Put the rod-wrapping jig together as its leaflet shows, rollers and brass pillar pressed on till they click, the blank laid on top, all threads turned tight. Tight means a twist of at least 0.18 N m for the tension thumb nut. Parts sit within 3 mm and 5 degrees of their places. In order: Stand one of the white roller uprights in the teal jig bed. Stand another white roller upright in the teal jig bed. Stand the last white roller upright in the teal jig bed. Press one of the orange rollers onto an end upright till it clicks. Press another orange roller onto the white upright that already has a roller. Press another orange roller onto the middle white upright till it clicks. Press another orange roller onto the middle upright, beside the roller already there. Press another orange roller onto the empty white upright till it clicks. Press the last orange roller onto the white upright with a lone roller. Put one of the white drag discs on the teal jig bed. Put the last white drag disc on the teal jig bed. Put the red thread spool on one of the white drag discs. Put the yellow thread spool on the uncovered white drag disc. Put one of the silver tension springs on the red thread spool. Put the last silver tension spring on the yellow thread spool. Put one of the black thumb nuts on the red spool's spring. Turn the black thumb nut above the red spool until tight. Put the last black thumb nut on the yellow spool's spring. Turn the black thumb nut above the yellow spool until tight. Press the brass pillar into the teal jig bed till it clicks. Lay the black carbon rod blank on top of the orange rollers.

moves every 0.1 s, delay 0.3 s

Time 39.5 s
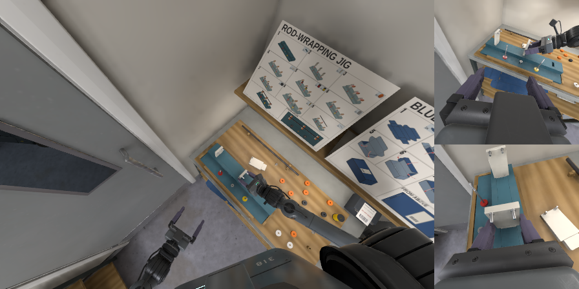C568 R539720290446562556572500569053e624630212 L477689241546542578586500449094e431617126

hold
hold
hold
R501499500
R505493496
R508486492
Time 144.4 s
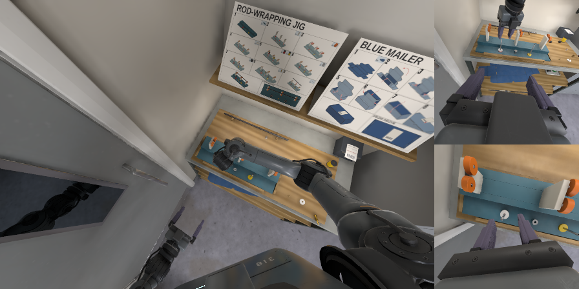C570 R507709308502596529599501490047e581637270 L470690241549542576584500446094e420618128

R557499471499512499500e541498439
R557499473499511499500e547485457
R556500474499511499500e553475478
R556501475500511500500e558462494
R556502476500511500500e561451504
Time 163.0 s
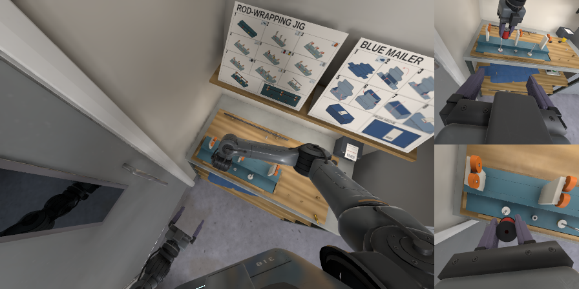C570 R503706307502596529600500493036e577627283 L470690241549542577584500446094e420618128

hold
hold
R500502509
R500505516
R500507515
R500509509
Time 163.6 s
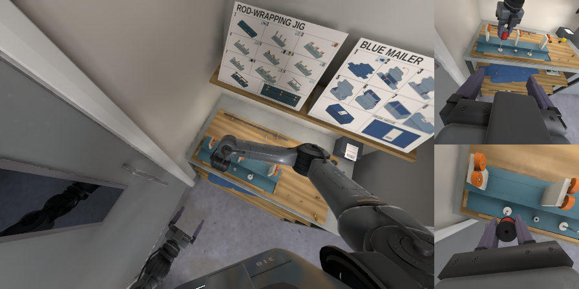C570 R503706308502595530600500495036e576627283 L470690241549542576584500446094e420618128

R500509503
R500508501
hold
R500501500
hold
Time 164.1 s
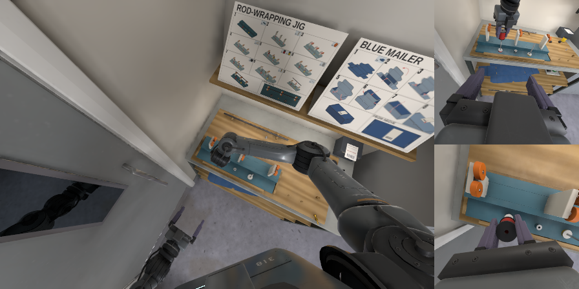C570 R503710313502596530600500495036e576626285 L470690241549542576584500446094e420618128

hold
R500507500
R500513500
R500513500
R500509500
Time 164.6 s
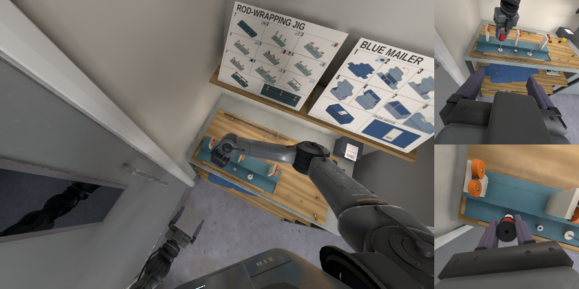C570 R503712313502595530600500495036e576626285 L470690241549542576584500446094e420618128

R500505500
hold
hold
R500503498
R500501498
R499501498
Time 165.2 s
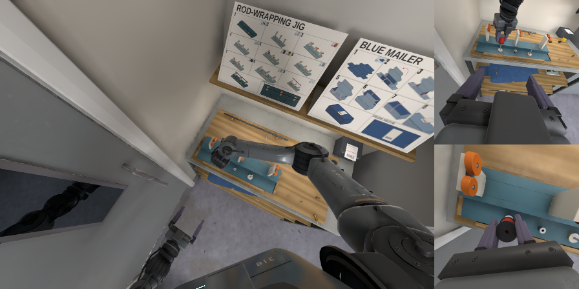C570 R503716314502595530600500495036e575626284 L470690241549542576584500446094e420618128

R499500500
R499499501
R500499501
R501500501
hold
R502500500
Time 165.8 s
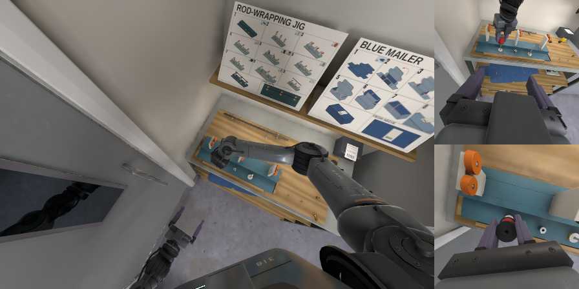C570 R503716313502596530600500495036e575627284 L470690241549542576584500446094e420618128

hold
R501500499
hold
R500500498
hold
R500502499
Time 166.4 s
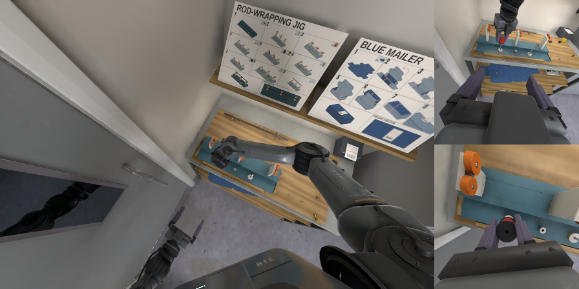C570 R503716313501595530600500495036e576626284 L470690241549542576584500446094e420618128

R500503500499499500500
hold
hold
hold
R500509500
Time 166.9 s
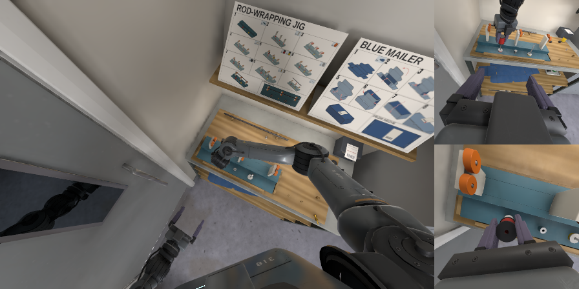C570 R503717313501596529600500495036e575627284 L470690241549542576584500446094e420618128

R500518500
R500522500
R500521500
R500518500
R501513500
R500507500
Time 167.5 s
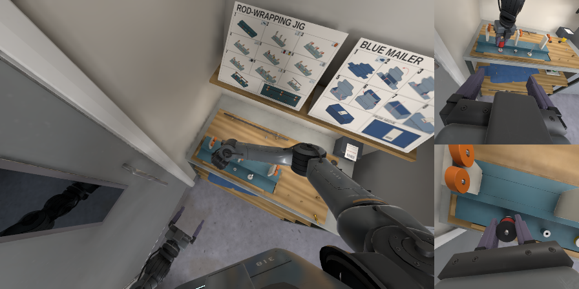C570 R503722313501596529600500495036e574627284 L470690241549542576584500446094e420618128

hold
hold
R500501500500500500512
hold
hold
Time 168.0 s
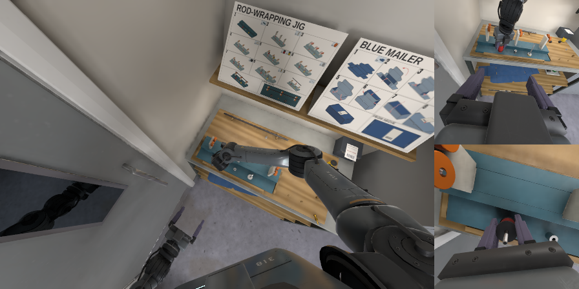C570 R503730313501596529600500495036e572628283 L470690241549542576584500446094e420618128

hold
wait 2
R501498500
R501489500
R500478500
R500470501
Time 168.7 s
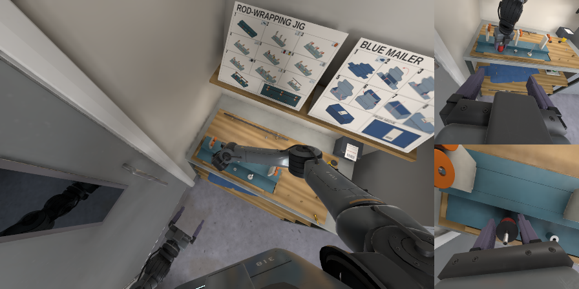C570 R503730313501596529600500495048e572628283 L470690241549542576584500446094e420618128

R501466500500501499507
R502462499
R507461498500501500500
R523464496500503500500
R538469494499505500500e528490502
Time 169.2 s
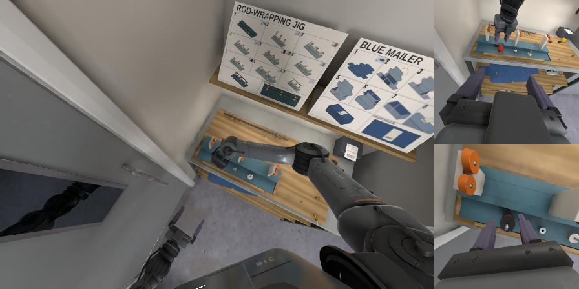C570 R503715313502596529600500495048e575627284 L470690241549542576584500446094e420618128

R549478492499505499500e539475511
R557486491500505499500e546465512
R561494489499505499500e553469500
R561500488499505500500e555476486
R560503489499504500500e555478477
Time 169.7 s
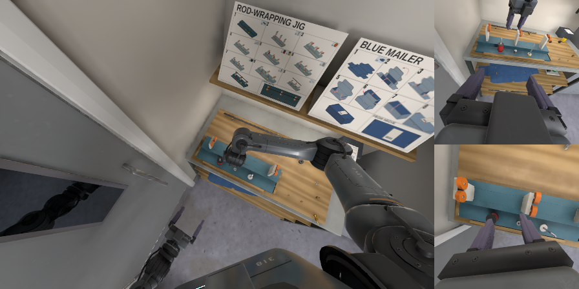C570 R521698310503596529599500488055e589621286 L470690241549542576584500446094e420618128

R560504490499504500500e554477471
R560505491500504500500
R560506491500504500500
R560507492500504500500
R559509493500504500500
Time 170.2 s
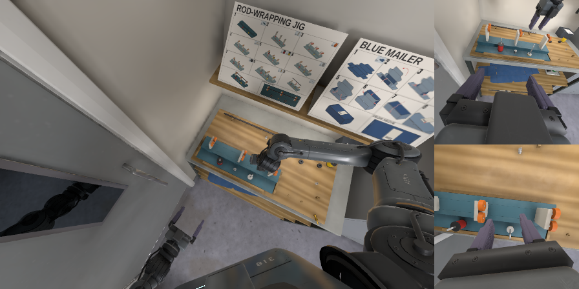C570 R554699303506596528598500480055e619606277 L470690241549542576584500446094e420618128

R559510494500504500500
R559510494500504500500
R559511495500503501500
R559512495500503500500
R559512496501504500500
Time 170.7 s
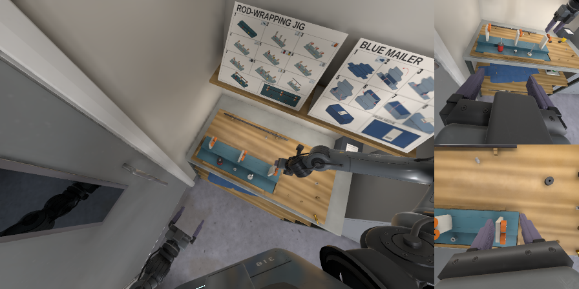C570 R584703298508596527596499473055e638588261 L470690241549542576584500446094e420618128

R558513497501504500500
R559514498500504500500
R558514499500504500500
R558514501500504500500
R558515503500504500500
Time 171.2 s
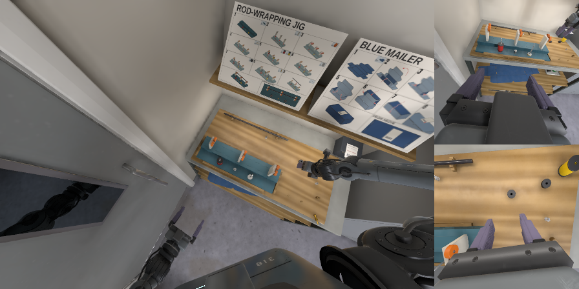C570 R617709295510596527594500466055e643577254 L470690241549542576584500446094e420618128

R557516506500504500500
R556517509500504500500
R554517514500504500500
R549516520501504499500
R537513521501503499500
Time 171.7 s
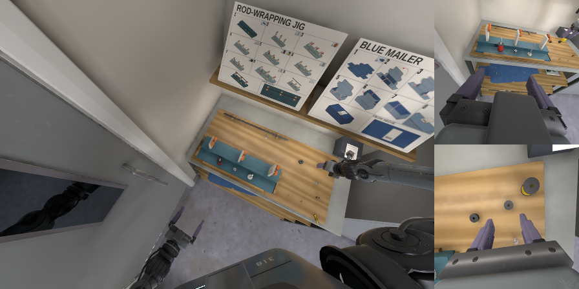C570 R653719296512596526591500459055e643579253 L470690241549542576584500446094e420618128

R524510518500502499500
R512505512500502499500
hold
hold
hold
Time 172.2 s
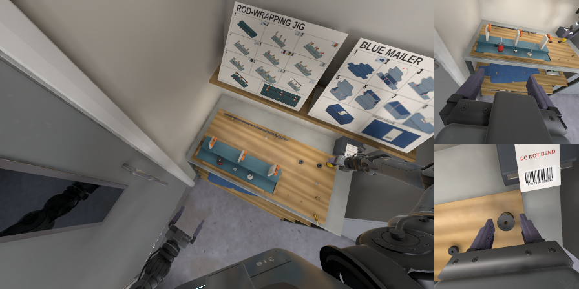C570 R674726305513596526589500454055e638594256 L470690241549542576584500446094e420618128

R500508501e495508504
R499516501e490517506
R497516502
R499512500
R501509500
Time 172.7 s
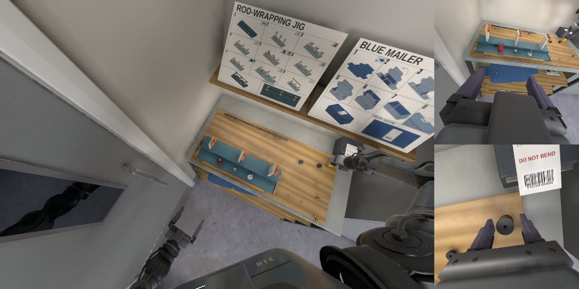C570 R674727305514596526588500453055e637597257 L470690241549542576584500446094e420618128

R501508500500500500475
R499506500
hold
hold
hold
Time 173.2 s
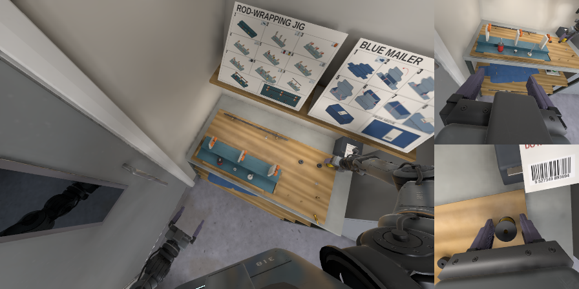C570 R674735306514596526588500453055e632605258 L470691241549542576584500446094e420618128

hold
R500498500
R500490500
R500481500
R497477499500499500500
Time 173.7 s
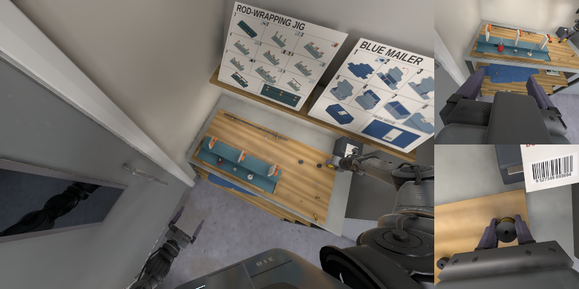C570 R674735306514596526588500453036e632605258 L470691241549542576584500446094e420618128

R489478496500498500500
R476477491500497500500
R464474487500497501500
R455474485500496501500
R449477486499495501500
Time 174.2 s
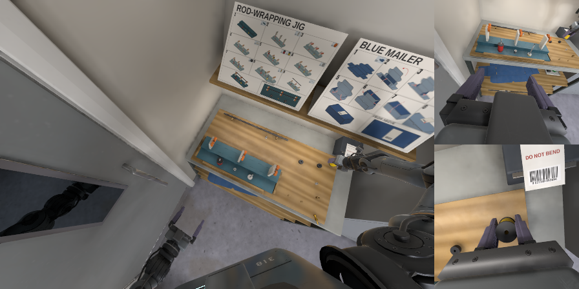C570 R670724304514596526589499455036e638593257 L470691241549542576584500446094e420618128

R446480487499495501500
R445482488500495500500
R445484489500495500500
R444485489500495501500
R444486490500495501500
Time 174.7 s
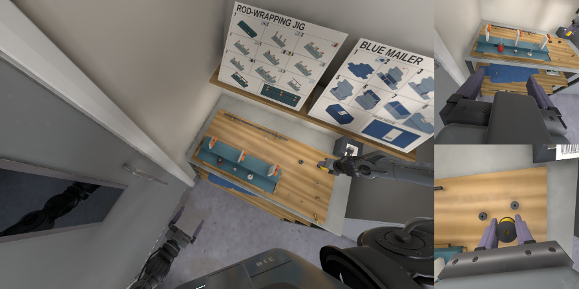C570 R643711298511596527593500462036e644575252 L470690241549542576584500446094e420618128

R444487490499495500500
R443489491499495500500
R443490490500495500500
R444491490500495500500
R443493491500495500500
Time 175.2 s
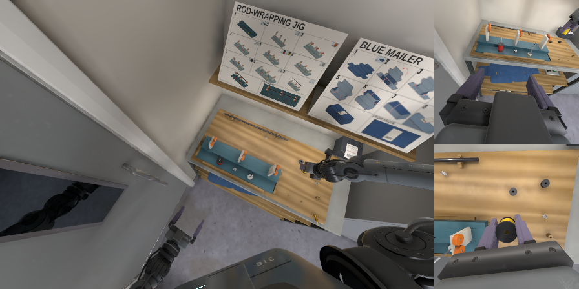C570 R612703293508596527596500471036e645572252 L470690241549542576584500446094e420618128

R442494492500495501500
R442496491500495501500e484533518
R443499491500494500500e477538523
R443502492500494499500
R445507492500494500500
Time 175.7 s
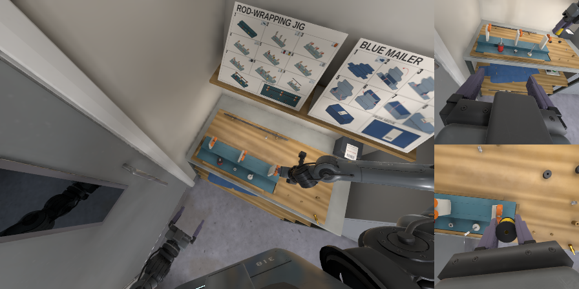C570 R583699289506596528598500480036e641583257 L470690241549542577584500446094e420618128

R450513493500494500500
R465517495500495500500
R480518497500497500500
R493512498500498500500
R498505499
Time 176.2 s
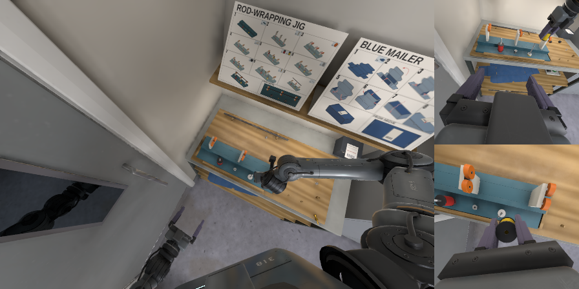C570 R553701285502596529600500492036e625606269 L470690241549542577584500446094e420618128

R499501500
hold
hold
hold
R501503509
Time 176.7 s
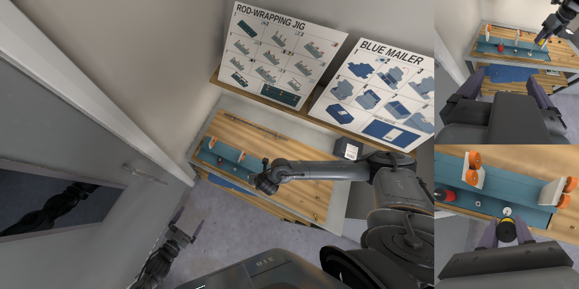C570 R547707284501596529600500495036e621611270 L470690241549542576584500446094e420618128

R501506516
R500508514
R500509508
R500509503
R500508501
hold
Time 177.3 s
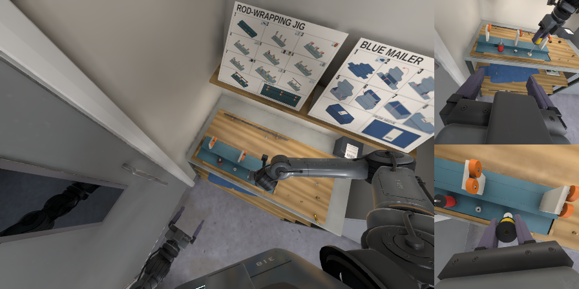C570 R547709289502596529600500495036e620611271 L470690242549542577584500446094e420618128

R500501500
hold
hold
R500507500
R500513500
R499513500
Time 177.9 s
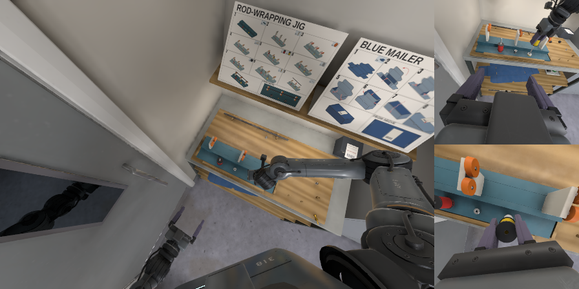C570 R547712290501596529600500495036e619612271 L470690241549542576584500446094e420618128

R499509500
R500505500
hold
hold
R500503499
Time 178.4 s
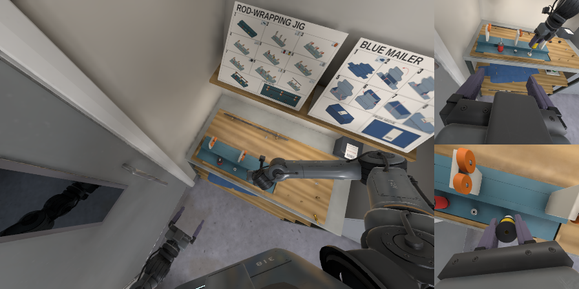C570 R547717290502596529600500495036e618614271 L470690241549542576584500446094e420618128

R500502498
R499501499
hold
R499501500
R500501501
hold
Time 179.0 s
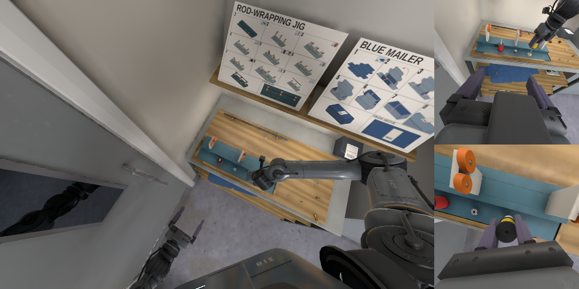C570 R547717290502596529600500495036e618614271 L470690241549542576584500446094e420618128

R501501501
hold
R502501500
R502501499
R501501498
R500501498
R499501499
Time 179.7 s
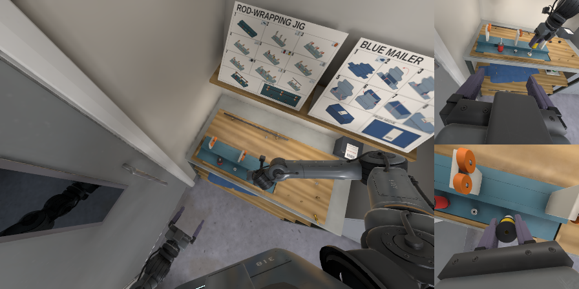C570 R547717290501596529600500495036e618613271 L470690241549542576584500446094e420618128

R500502500
R500503500
hold
R500500501
hold
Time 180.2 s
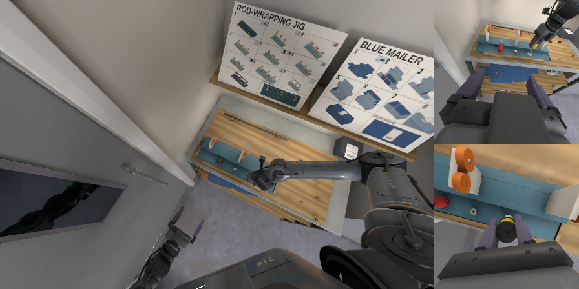C570 R547717290502596529600500495036e618614271 L470690241549542576584500446094e420618128

hold
R500509500
R500518500
R500521500
R500521500
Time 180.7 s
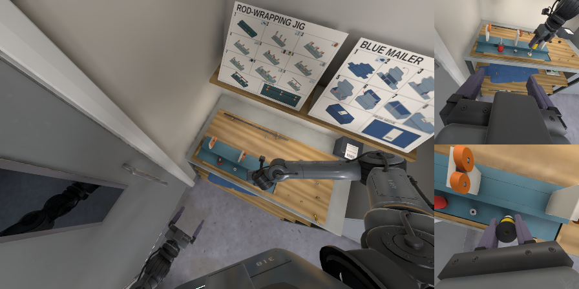C570 R547718290501596529600500495036e618614271 L470690241549542576584500446094e420618128

R500518500
R500513500
R500507500
hold
hold
